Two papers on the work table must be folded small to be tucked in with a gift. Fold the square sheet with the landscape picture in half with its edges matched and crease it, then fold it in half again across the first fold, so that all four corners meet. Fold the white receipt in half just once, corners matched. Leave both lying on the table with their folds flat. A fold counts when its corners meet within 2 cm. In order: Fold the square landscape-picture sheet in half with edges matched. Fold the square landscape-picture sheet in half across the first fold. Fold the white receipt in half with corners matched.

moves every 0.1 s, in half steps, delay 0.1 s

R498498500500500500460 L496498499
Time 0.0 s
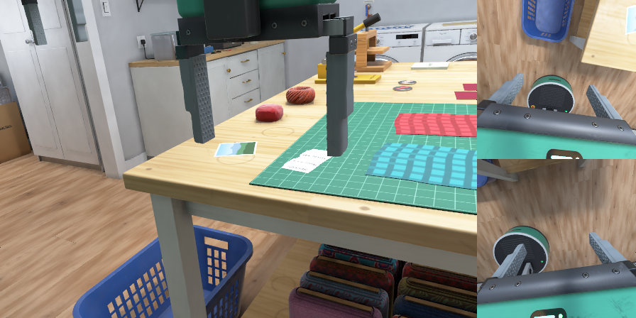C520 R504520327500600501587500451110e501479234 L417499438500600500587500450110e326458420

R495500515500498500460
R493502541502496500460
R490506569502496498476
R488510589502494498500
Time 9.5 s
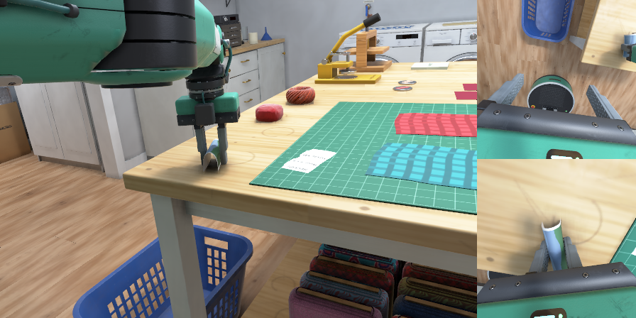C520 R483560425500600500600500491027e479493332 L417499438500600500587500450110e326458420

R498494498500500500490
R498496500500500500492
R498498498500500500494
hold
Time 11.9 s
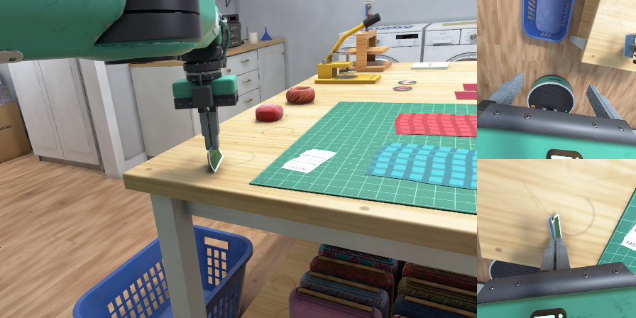C520 R483552424500600500600500491002e480489331 L417499438500600500587500450110e326458420

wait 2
R502492498501500486500
R506486499499500471500
R509486497498500465500
R511490498496500465500
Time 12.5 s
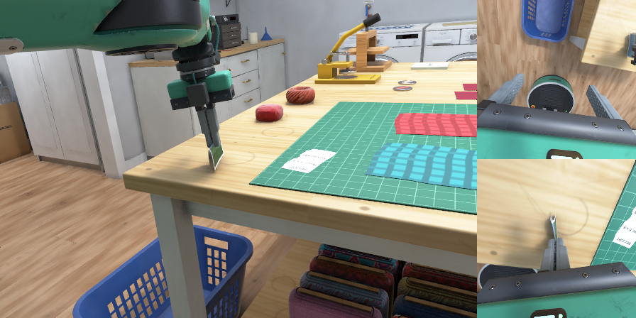C520 R484551424514599499599486491002e480487331 L417499438500600500587500450110e326458420

R513492498496500465500
R511494498496500465500
R507498497496500465500
R502498498498500465500
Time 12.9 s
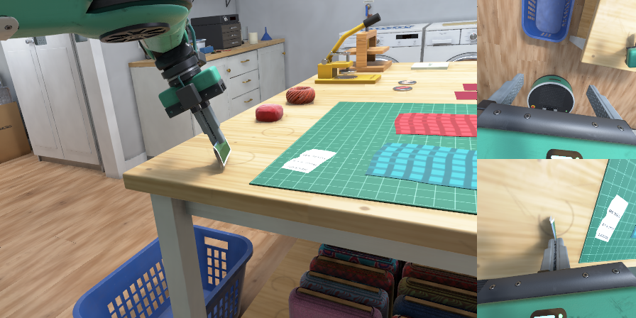C520 R486550424539592496592461491002e477483334 L417499438500600500587500450110e326458420

R498502498498500465500
R492506499496500465500e466498530
R484510499496500465500
R480510500497500469500
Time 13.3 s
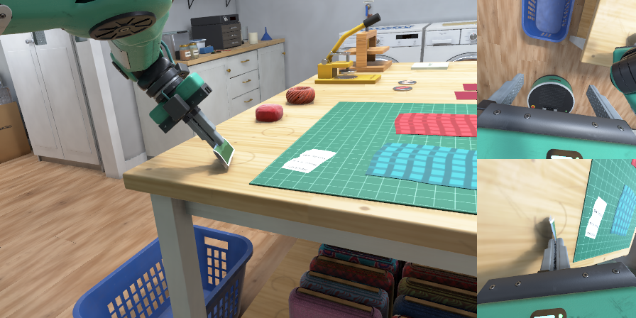C520 R486551424562578494578438492002e473482339 L417499438500600500587500450110e326458420

R474516499497500481500
R470518499
R469518501
R471516501
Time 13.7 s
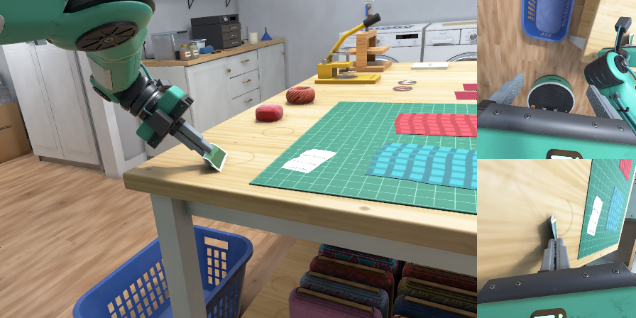C520 R480555425571571493570429493002e467485343 L417499438500600500587500450110e326458420

R482510499
hold
hold
hold
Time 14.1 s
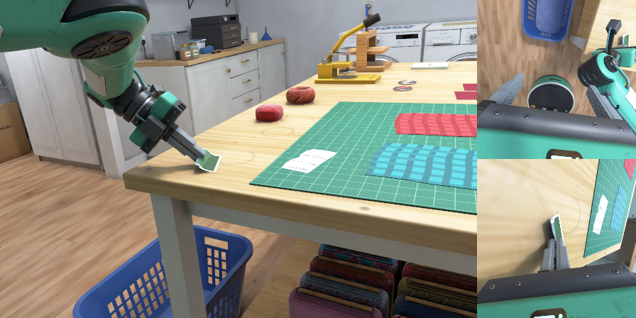C520 R477557425570571493570429493002e465486345 L417499438500600500587500450110e326458420

hold
R486492499498496502513
R473488501493490507500
R473484501480476519500
R478482500470462529500
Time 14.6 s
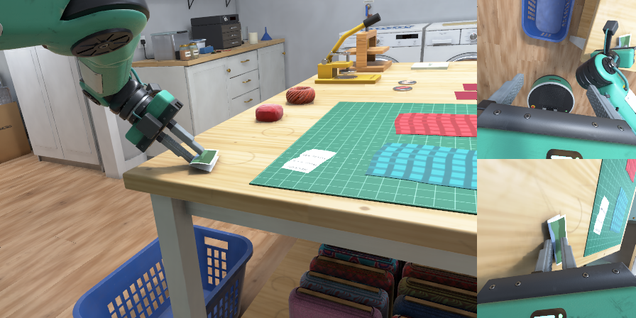C520 R474556425569572494572431498015e465486345 L417499438500600500587500450110e326458420

R484482499468454533500e514482488 Le508504499
R488480500468450533500e514482490
R492480499472448532500
R494482499474446534500
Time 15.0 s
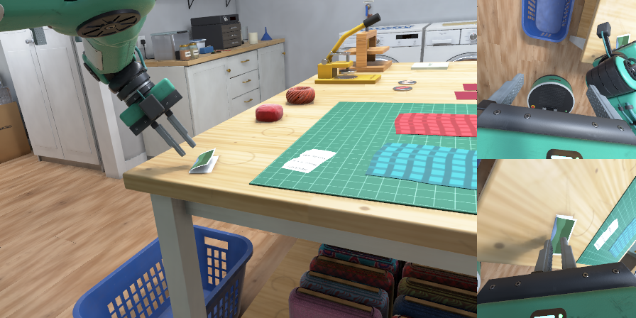C520 R471552426553585495580453537015e469481342 L417499438500600500587500450110e326458420

R498482498478446533500
R500484498482444531500
R505488497484442532500
R507490497486442532500e514506488
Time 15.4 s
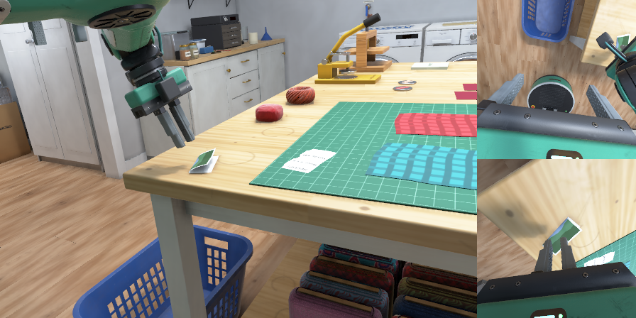C520 R470549426532595498564481574015e474480337 L417499438500600500587500450110e326458420

R511494498490442531500e512508488
R511498498495442530500
R511502496497450526500
R511504498500462520500
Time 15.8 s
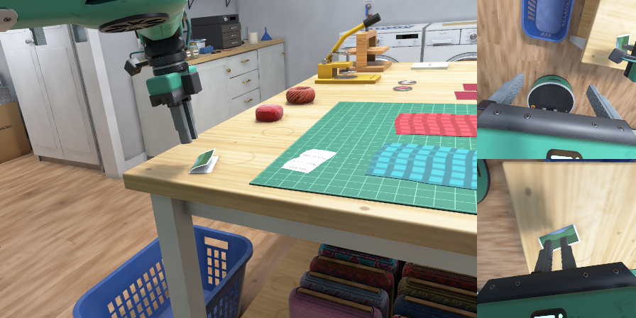C520 R472548425509600499528498596015e478482333 L417499438500600500587500450110e326458419

R505502497500480510500
R500500498502492502500
hold
R498498498
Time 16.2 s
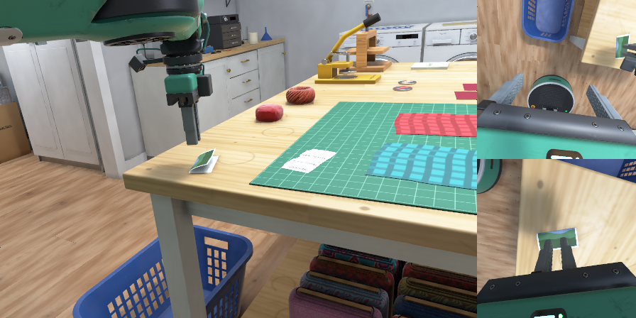C520 R474549425500600500509500600015e479485332 L417499438500600500587500450110e326458419

R498500498500502500540
R503516496500502500540
R507534495500502500540
R507540493498502500532
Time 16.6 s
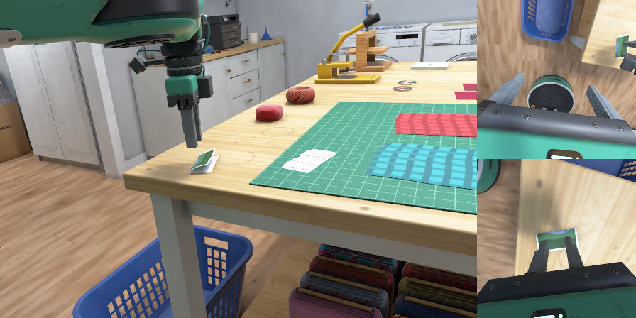C520 R474550425500600500510500600040e479485332 L417499438500600500587500450110e326458419

R503534496
R498530498e488514510
R498526498
R498520498
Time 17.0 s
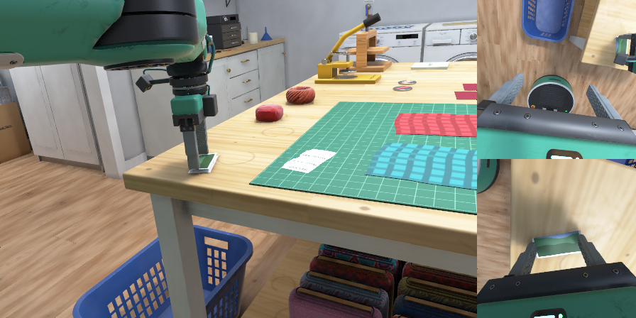C520 R475559425500600499511501599072e479489332 L417499438500600500587500450110e326458420

R498516498
R499516496
hold
hold
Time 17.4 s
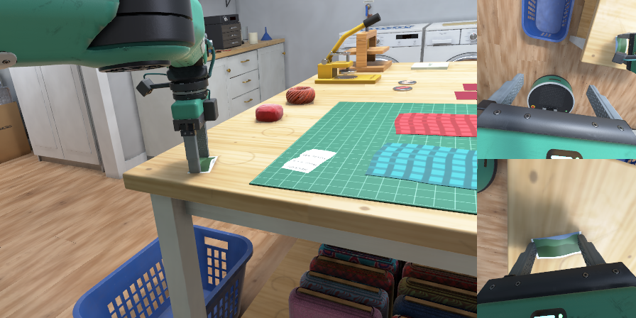C520 R475560425500600501511499599072e478490332 L416498438500600500587500450110e326457420

hold
R499516496498500500490
hold
hold
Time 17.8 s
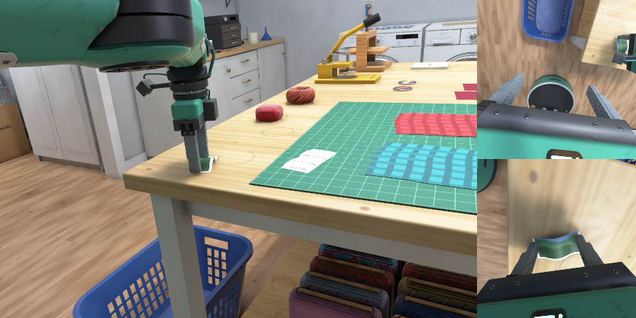C520 R475560425500600501511499599063e478490332 L417499438500600500587500450110e326458420

R499516496498500500497
hold
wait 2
R499504496
R499494496
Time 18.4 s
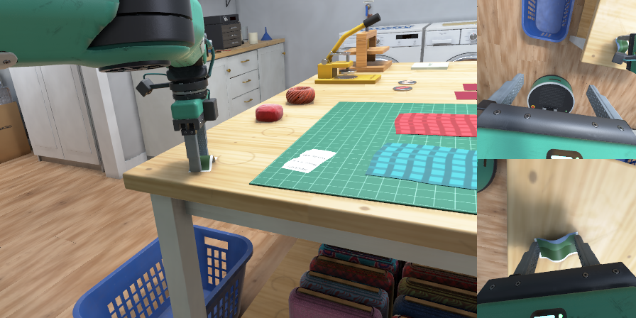C520 R475560425500600500511500599060e478490332 L417499438500600500587500450110e326458420

R499492496
hold
hold
hold
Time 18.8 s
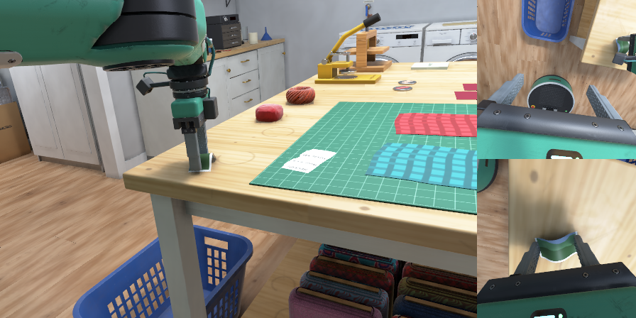C520 R476559425500600500511500599060e479490332 L417499438500600500587500450110e326457420

hold
R498498498500500500490
R498498498502500500490
R498498498502500500493
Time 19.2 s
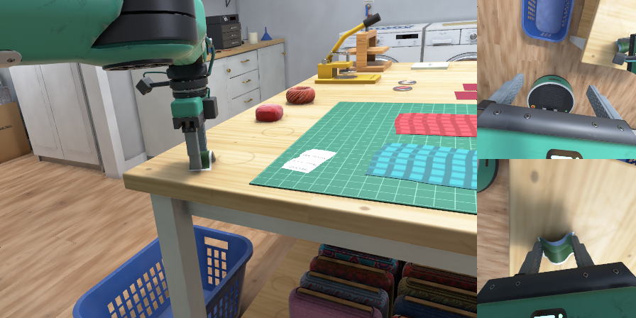C520 R476559425500600500511500599050e479490332 L417499438500600500587500450110e326457420

hold
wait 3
R498494500
R498490500
hold
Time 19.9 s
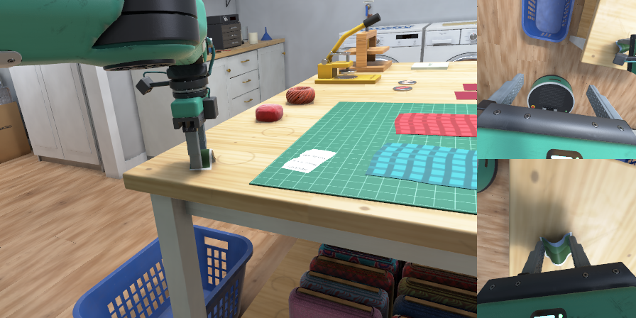C520 R476559425500600500511500599043e479489332 L417499438500600500587500450110e325457420

R498496498
hold
hold
R498496498500500500490
R498496498500500500490
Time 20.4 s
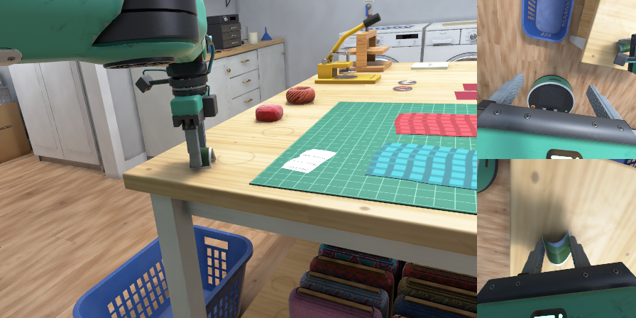C520 R475558425500600500511500599043e479489332 L417499438500600500587500450110e325457420

R498496498500500500490
R498498498500500500490
R500498498500500500490
R500498498500500500490
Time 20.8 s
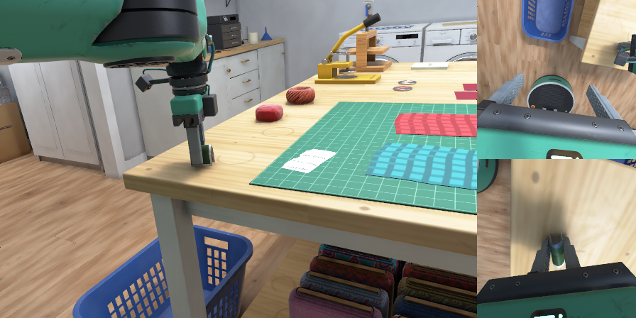C520 R476558425500600500511500599017e479489332 L417499438500600500587500450110e325457420

R498498498500500500492
R496498499500500500494
hold
R498498498500500500495
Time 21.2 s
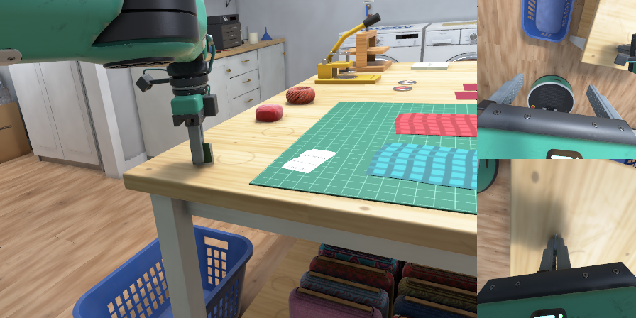C520 R475558425500600500511500599004e479489332 L417499438500600500587500450110e325457420

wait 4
R498496498
hold
hold
R498494500
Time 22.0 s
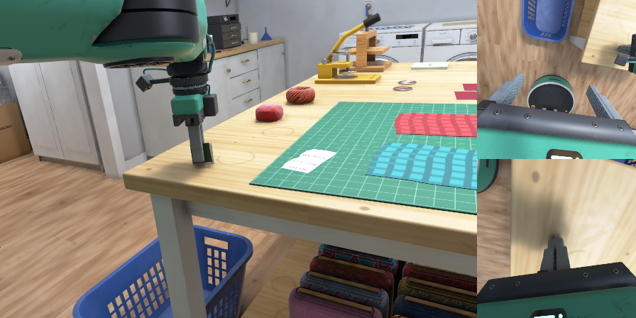C520 R476558425500600500511500599002e479489332 L417499438500600500587500450110e325457420

hold
hold
hold
R498498498500500500540
R498498498500500500540
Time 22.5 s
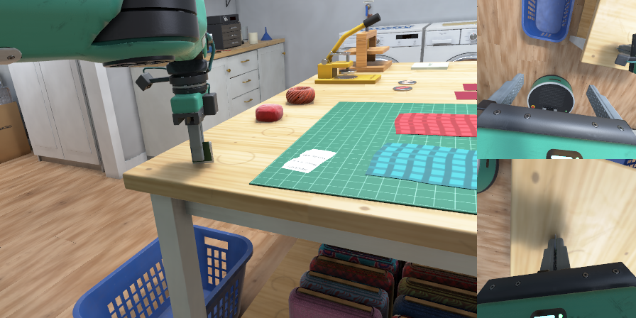C520 R476557425500600500511500599002e479489332 L417499438500600500587500450110e325457420

R498496498500500500536
hold
hold
R498498498
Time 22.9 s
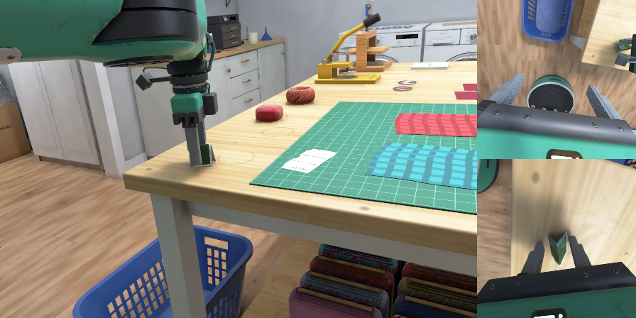C520 R476557425500600500511500599044e479489332 L417499438500600500587500450110e325457420

R498488498
R498468498
R498464498
R498478498
hold
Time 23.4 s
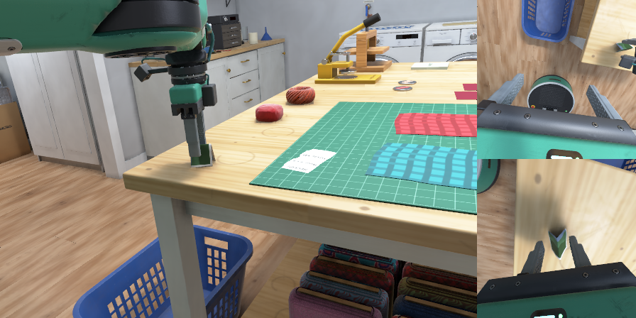C520 R476552425500600500511500599044e480487331 L417499438500600500587500450110e326457420

hold
hold
hold
R496498499500500500460
R496498499500500500460
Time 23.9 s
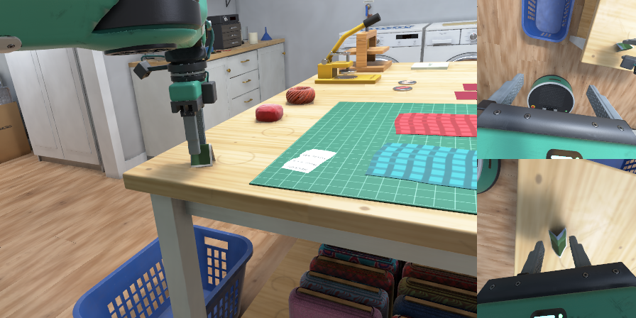C520 R476552425500600500511500599042e480486331 L417499438500600500587500450110e325457420

R498498498500500500468
hold
hold
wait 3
R499492506515500497500e512496488
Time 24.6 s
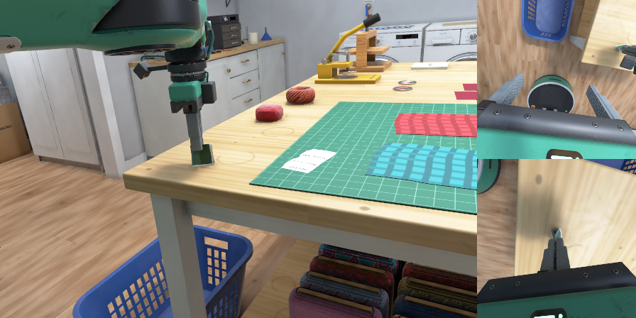C520 R475552425500600500511500599002e480487331 L417499438500600500587500450110e325457420

R500488512529500495500e528494468 Le509502497
R502486513535500496500
R501488514535500498500
R501496516535500498500
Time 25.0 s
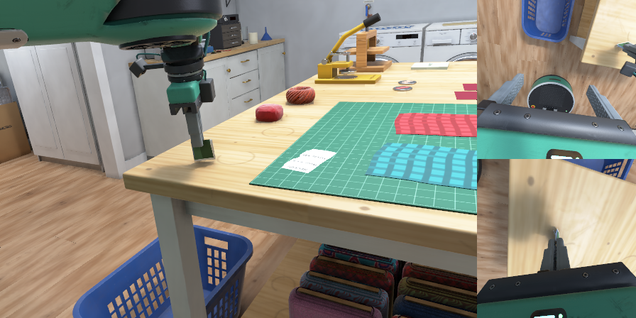C520 R476550427502599517511483598002e485485325 L417498438500600500587500450110e326457419

R501494516535500496500
R500498512535500496500
R499500508535500496500
R500502502535500496500
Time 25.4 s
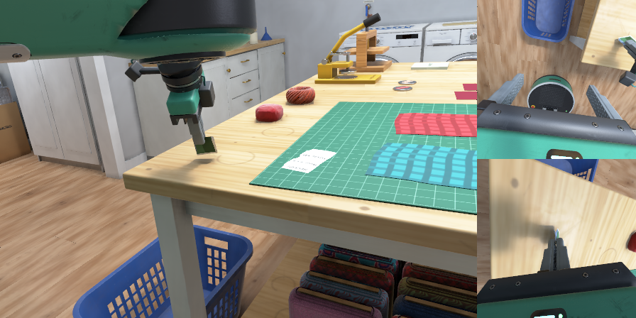C520 R476550430505591542510458590002e491488316 L417499438500600500587500450110e326457419

R498506498535500496500e520520459
R498510489535500496500
R495512481531500497500
R493514472518498499500
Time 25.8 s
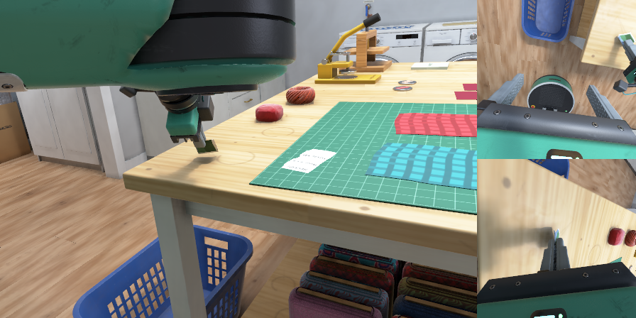C520 R476551430507577564509436576002e496493306 L417499438500600500587500450110e326457420

R494516468506498499500
R495518469
R495518471
R495510483
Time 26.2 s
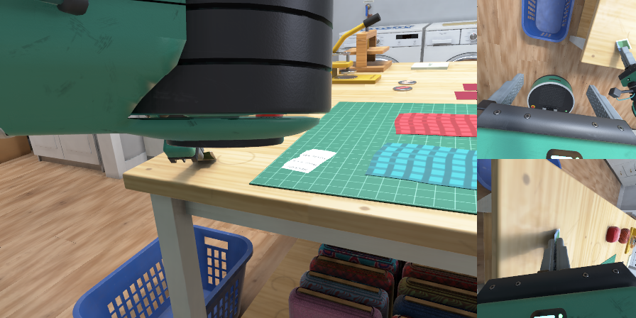C520 R475555424507571570508429570002e498497298 L417499438500600500587500450110e326457420

hold
hold
hold
R499492486499504504513
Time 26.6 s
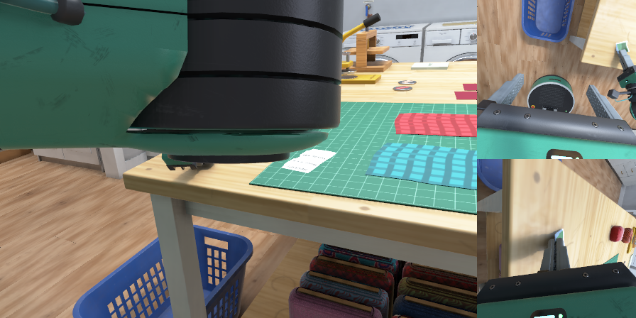C520 R475557422507571570508430571002e499498296 L417499438500600500587500450110e326457419

R497488473496510509500
R495484473486524522500
R496482479477538535500
R495480485475548538500
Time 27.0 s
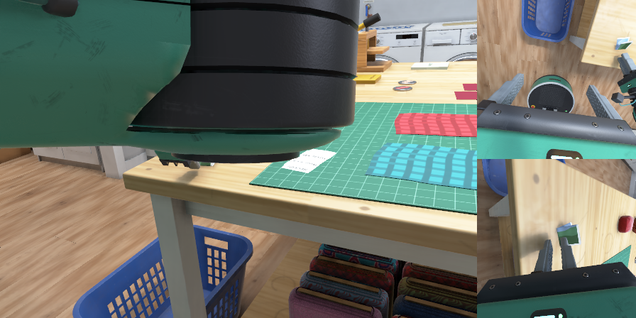C520 R475554417507577564526437573015e500497294 L417499438500600500587500450110e326457419

R496480489473550536500e489484537
R497480493474552534500e489480539
R497480495472554532500
R498482500473556528500
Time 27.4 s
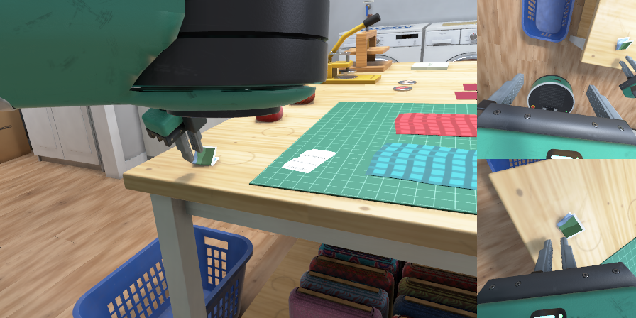C520 R475551415505589545567464564015e498493300 L417499438500600500587500450110e326457419

R499482504473556526500
R499486508472556521500
R498490510471558517500
R499494516471560513500e459490572
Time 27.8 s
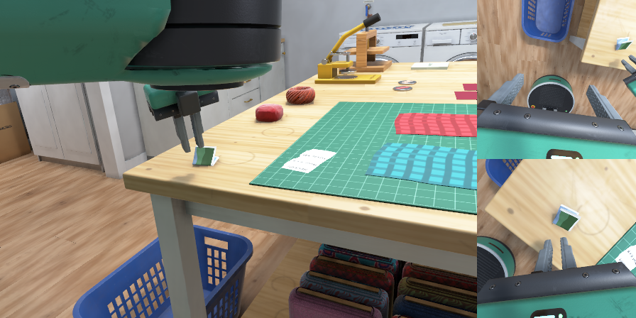C520 R475548416502597523593490534015e494491310 L417499438500600500587500450110e326458419

R501498518472558509500e455488571
R499502516475550506500
R500504512481538505500
R501500508489522502500
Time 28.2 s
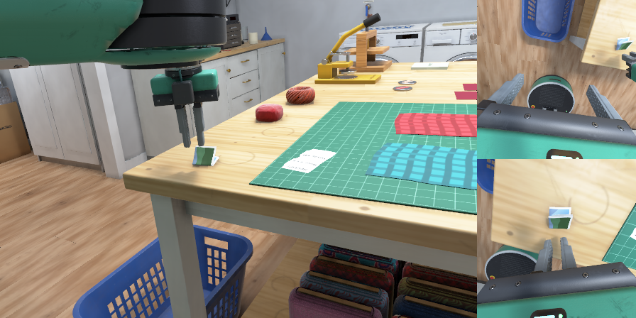C520 R475549420500600503600500495015e486489324 L417499438500600500587500450110e326458419

hold
R498498498500500498500
hold
R500502500500500500518
